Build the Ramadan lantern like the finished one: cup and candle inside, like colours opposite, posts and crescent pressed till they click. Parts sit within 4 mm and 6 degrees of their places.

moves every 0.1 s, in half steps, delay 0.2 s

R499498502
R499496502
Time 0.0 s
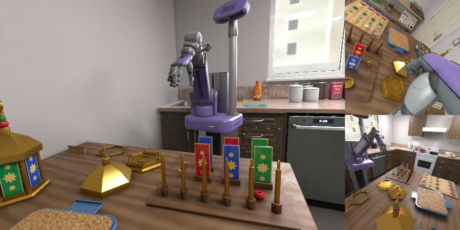C510 R512503462500600500438500422093t515490622i521603619m504605623r487605619l472601598e531468505

R499486502e500486500
R497470501e497470501
R497456501e497456501
R499446504e500448500
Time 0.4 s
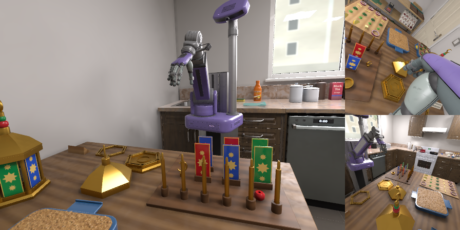C510 R512501462500600500438500422093t515490622i521603619m504605623r487605619l472601598e531467505

R499436504e500440500
R499442502e500444500
R497454501e499456497
R499462502e500462500
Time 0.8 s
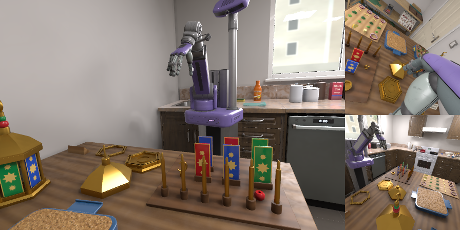C510 R512490462500600500438500422093t515490622i521603619m504605623r487605619l472601598e531457505

R499454504e499456502
R499454502e500456500
R497460501e500460500
R497464501e500464500
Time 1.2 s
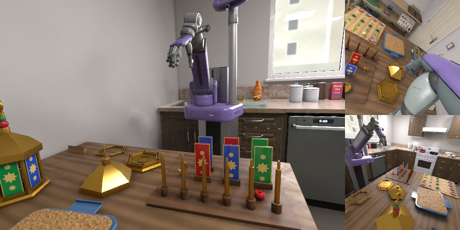C510 R512481462500600500438500422093t515490622i521603619m504605623r487605619l472601598e531448504

R499460504e499460502
R499454504e499454502
R499454502e502454501
R497462501e500462500
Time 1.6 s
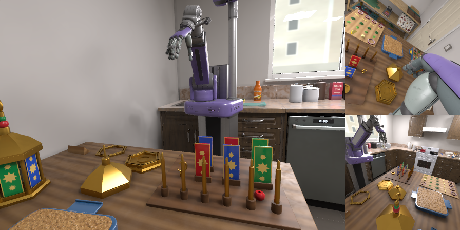C510 R512474462500600500438500422093t515490622i521603619m504605623r487605619l472601598e531441504

R499480502e500480500
hold
hold
hold
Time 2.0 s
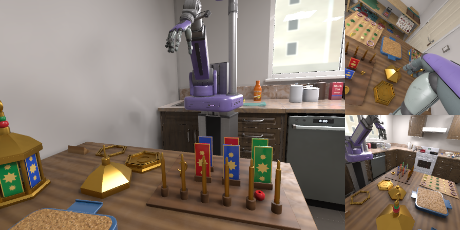C510 R512468462500600500438500422093t515490622i521603619m504605623r487605619l472601598e531433504

hold
hold
R506512489500506500500t500503500i500497501m500497500r500497500l500498501
R513532477500512500500t500507500i500494502m500493500r500493500l500495503
R520560463500516500500t500510500i500491503m500490500r500490500l500493504
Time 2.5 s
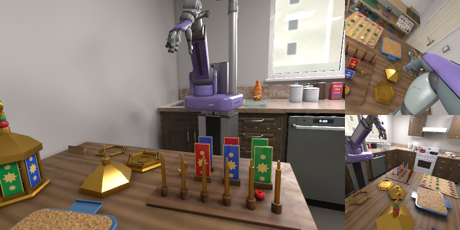C510 R512468461500600500437500422093t515490622i521603619m504605623r487605619l472601598e531433505

R523580455498520499500t500510500i500490503m500489500r500490500l500493503
R526592454498522499500t500511500i500490502m500489500r500490500l501493503
R525596456500520500500t500509500m500494500r500494500
R524598460500518500500t501514500i500493501m500497500r500495500l500496502
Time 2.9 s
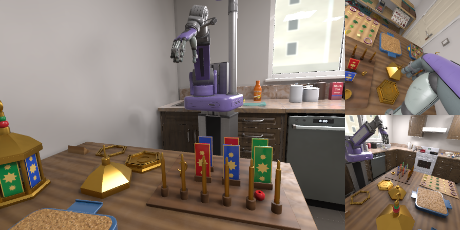C510 R516481454500600500429500430076t515502622i521592622m504593623r488593620l472593603e536442498

R523602462500518500500t500497500i500498500r500500499l500501500
R520602465498518499500t500497500i500498500m500496500r500498500l500499500
R520602465498516499500t500498500i500499500r500497500l500497501
R519602466498516499500t500503500l500497501
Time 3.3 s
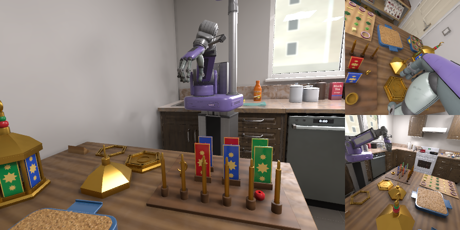C510 R521501445500600501420501440063t515509622i521586623m504588623r488588619l472590604e542457489

R517604470500514500500t501519497i500489500m500495499l500498501
R516604474500512500500t500500499i500500499m500499500l500501500
R515606476498512499500t500504500i500499500m500498500l500499500
R512606479498510499500t499492501i500505500m500502500
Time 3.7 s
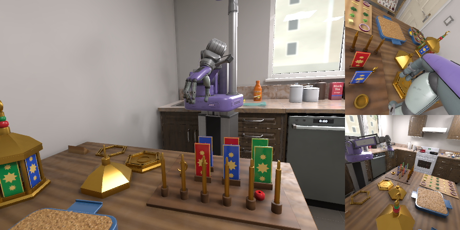C510 R525522439500600501414500448048t516518621i521579623m504583623r488585619l472587605e547474482

R509608482500508500500
R507608488500506500500i500502500
R505608493l501498501
R503604499
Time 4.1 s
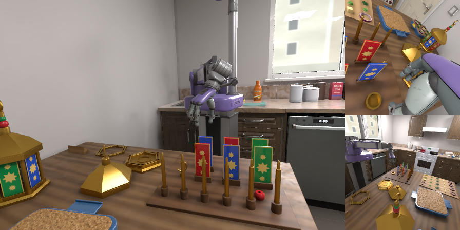C510 R528543434500600500411500454057t515511622i521584623m504584623r488585619l472586605e550491476

R500594500l500500501
R499570502l499502500
R497546501
R499524502l500501500
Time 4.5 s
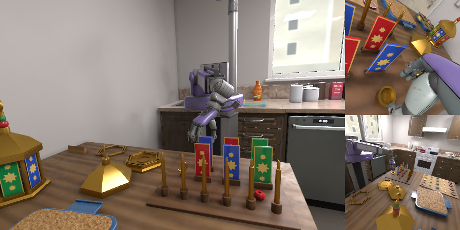C510 R528563433500600500411500455059t515511622i521584623m504585623r488585619l473585606e551508474

hold
hold
hold
hold
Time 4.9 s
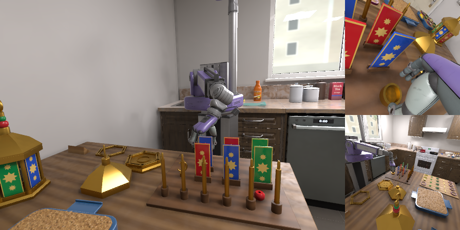C510 R528568433500600500411500455059t515511622i521584623m504585623r488585619l472586605e551514474

hold
R497496503
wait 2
R499498502
hold
